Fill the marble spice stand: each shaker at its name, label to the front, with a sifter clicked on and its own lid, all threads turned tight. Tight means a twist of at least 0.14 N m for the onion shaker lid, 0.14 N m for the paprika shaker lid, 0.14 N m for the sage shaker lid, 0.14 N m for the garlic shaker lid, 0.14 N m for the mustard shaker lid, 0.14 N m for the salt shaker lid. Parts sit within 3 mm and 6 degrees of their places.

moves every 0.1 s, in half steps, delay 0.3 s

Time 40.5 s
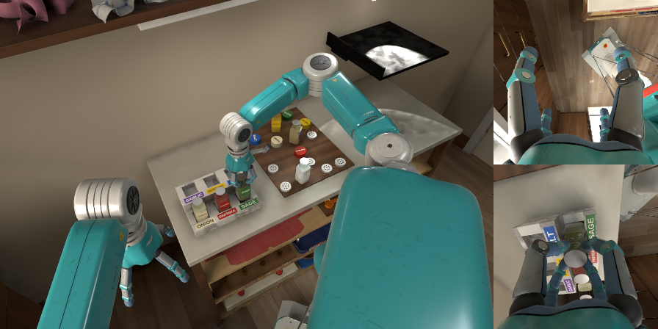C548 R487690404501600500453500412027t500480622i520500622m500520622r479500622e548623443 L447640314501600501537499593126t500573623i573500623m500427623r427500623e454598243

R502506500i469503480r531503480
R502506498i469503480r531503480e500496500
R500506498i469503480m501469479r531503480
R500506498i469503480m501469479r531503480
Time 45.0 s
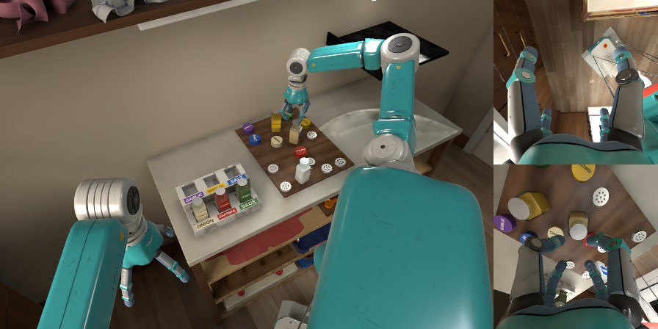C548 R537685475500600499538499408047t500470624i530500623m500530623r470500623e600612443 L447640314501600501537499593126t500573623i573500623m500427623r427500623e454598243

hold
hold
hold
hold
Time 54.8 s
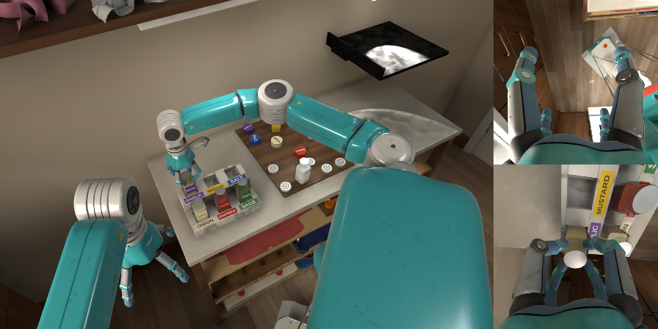C548 R443687406500600500478500402034t500477623i523500623m500524622r476500622e515627420 L447640314501600501537499593126t500573623i573500623m500427623r427500623e454598243

R507454505t500494500i506500501m500505501r495500501
R516440514500502500500
R533452535500504500500i503500500m500503500
R552480556500508500500
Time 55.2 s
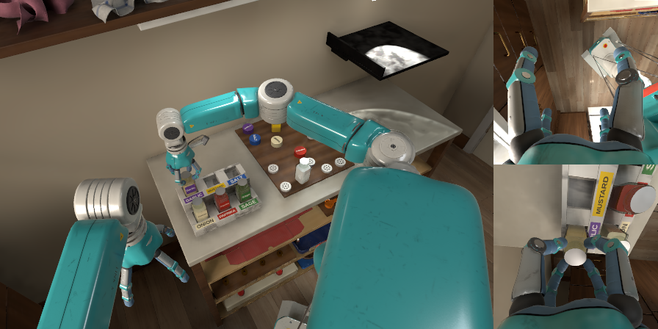C548 R444685406500600500479500402040t500473623i526500623m500526623r474500622e515626420 L447640314501600501537499593126t500573623i573500623m500427623r427500623e454598243

R568502575500510500500
R578508586500512500500r499500500
R586510591498514500500
R585508593498514500500
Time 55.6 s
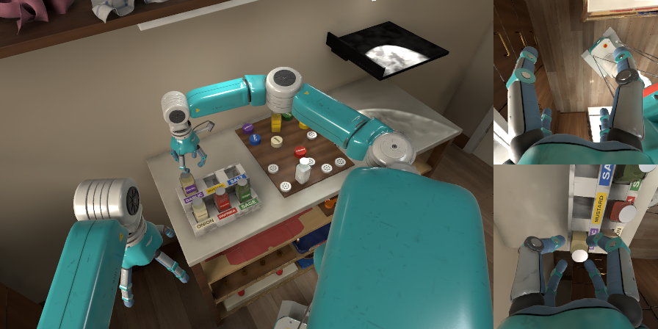C548 R450677413500600500476500403046t500470623i530500623m500529623r471500623e522621427 L447640314501600501537499593126t500573623i573500623m500427623r427500623e454598243

R585508593500514498500
R585508593500514498500
R585508593500514500500
R585508593500514500500
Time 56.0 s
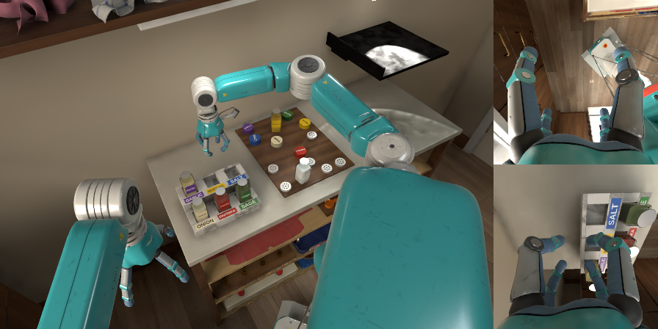C548 R467679433499600500466500406046t500470623i530500623m500530623r470500623e540621440 L447640314501600501537499593126t500573623i573500623m500427623r427500623e454598243

R585510593500514500500
R585510593500514500500
R583508593500514500500
R583508593500514500500
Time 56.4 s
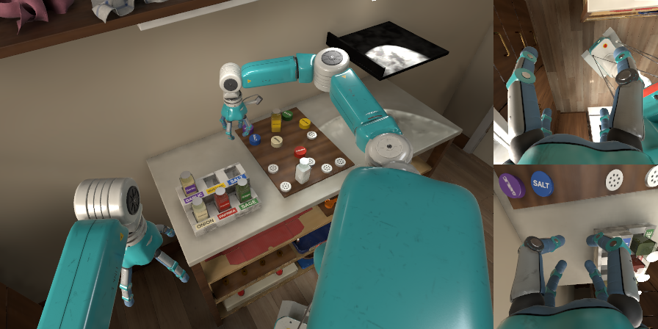C548 R485682453500600500456500410046t500470623i530500623m500530623r470500623e557621446 L447640314501600501537499593126t500573623i573500623m500427623r427500623e454598243

R582510589500514500500
R577510584500512500500
R566508572502508500500
R554506558502506500500
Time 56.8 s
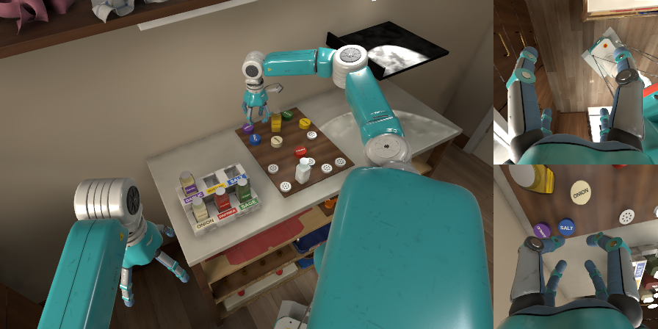C548 R503684474500600500447500415046t500470623i530500623m500530623r470500623e571621448 L447640314501600501537499593126t500573623i573500623m500427623r427500623e454598243

R537506540
R523504524
R512502512
hold
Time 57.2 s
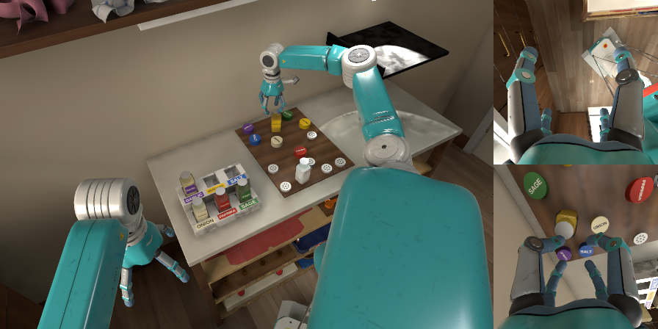C548 R517687490500600500441500419046t500470623i530500623m500530623r470500623e577622449 L447640314501600501537499593126t500573623i573500623m500427623r427500623e454598243

R502498500
R502498500
hold
hold
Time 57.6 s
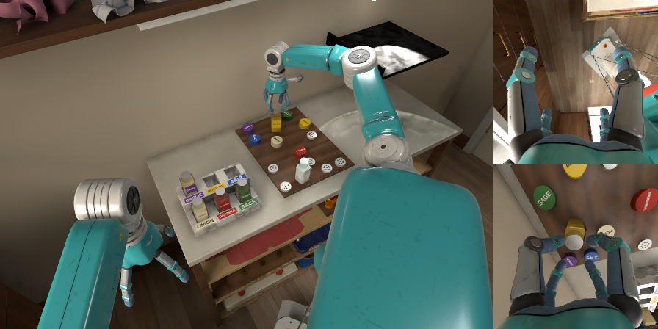C548 R520688494500600500441500419046t500470623i530500623m500530623r470500623e577623449 L447640314501600501537499593126t500573623i573500623m500427623r427500623e454598243

hold
R502512500
R504528503e492502501
R506536503e492508503
R504534503500500498500
R502528500
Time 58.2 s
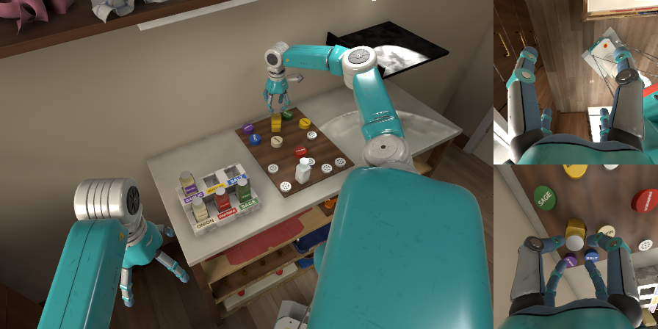C548 R520689494500600500441500419046t500470623i530500623m500530623r470500623e577623449 L447640314501600501537499593126t500573623i573500623m500427623r427500623e454598243

R502516500500500500500
hold
hold
R500498498
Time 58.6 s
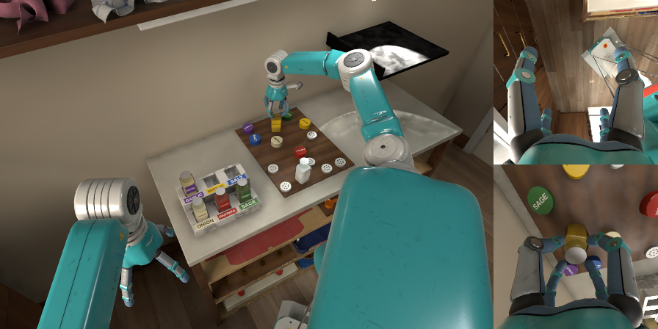C548 R521697494501600500441501419046t500470623i530500623m500530623r470500623e575625449 L447640314501600501537499593126t500573623i573500623m500427623r427500623e454598243

R500498498t500505500i495500500m500495500r505500500
hold
Rt500505500i495500500r505500500
Rt500505500i495500500m500495500r505500500
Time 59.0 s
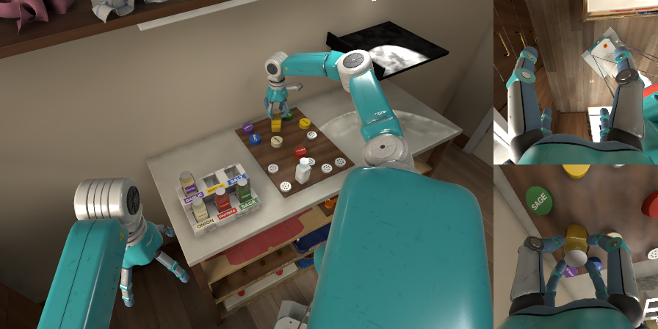C548 R521698494500600500441500419046t500470623i530500623m500530623r470500623e575626449 L447640314501600501537499593126t500573623i573500623m500427623r427500623e454598243

Rt500505500i495500500m500495500r505500500
Rt500505500i495500500m500495500r505500500
Rt500501500i495500500m500495500r506500500
Rt500505498i493500497m500493497r507500497
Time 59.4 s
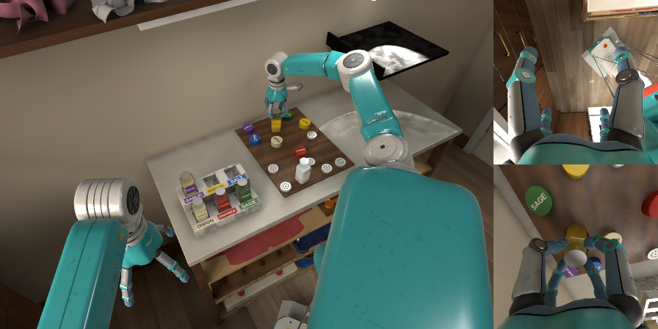C548 R521698494500600500441500419034t500476623i524500623m500524623r476500623e575626449 L447640314501600501537499593126t500573623i573500623m500427623r427500623e454598243

Rt500514493i480500490m500481490r521500490
Rt500523487i469500480m500470481r532500480
Rt500525486i467500478m500468479r533500478
Rt500524486
Ri468500479
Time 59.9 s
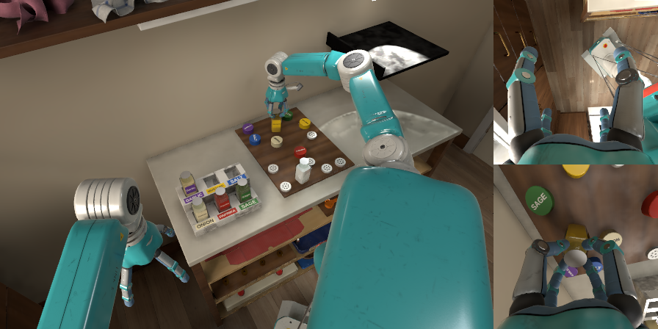C548 R521698494500600500441500419028t500479623i521500623m500521623r479500623e575626449 L447640314501600501537499593126t500573623i573500623m500427623r427500623e454598243

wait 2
R499478496
R494462489
R478448469500498500500
R462442444500494500500
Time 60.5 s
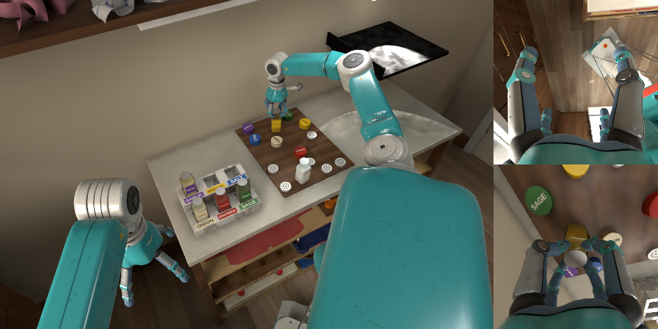C548 R521698494501600500441500419027t500480622i520500622m500520622r479500623e575626449 L447640314501600501537499593126t500573623i573500623m500427623r427500623e454598243

R441446421500490500500
R429456405500486500500
R422464396500482500500
R422466396500482500500
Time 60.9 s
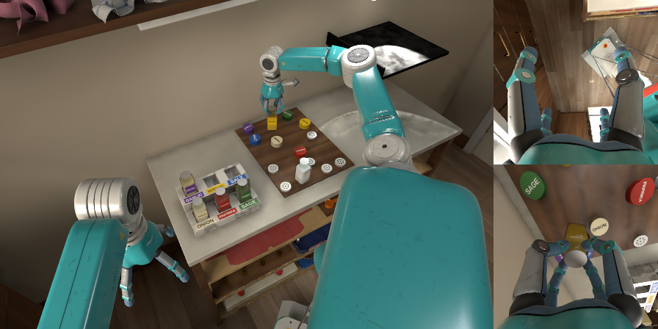C548 R512686483500600500445500417027t500480622i520500622m500520622r479500623e576621449 L447640314501600501537499593126t500573623i573500623m500427623r427500623e454598243

R422468396498482502500e451488493
R422470396498482502500e441488489
R421472393500482500500e431494486
R421474393500482500500
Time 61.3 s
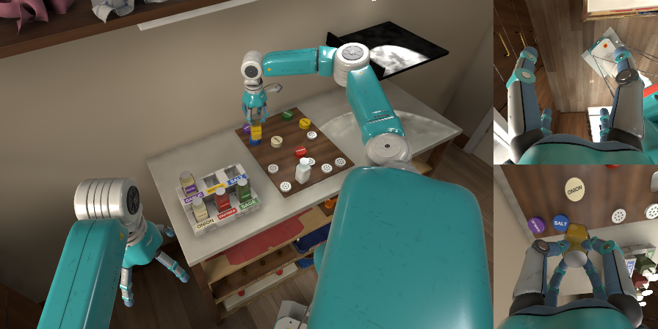C548 R498680464500600500454501411027t500480622i520500622m500520622r479500623e570619448 L447640314501600501537499593126t500573623i573500623m500427623r427500623e454598243

R420476395500482500500
R422482396500482500500
R427488402500484502500
R436496412500486502500
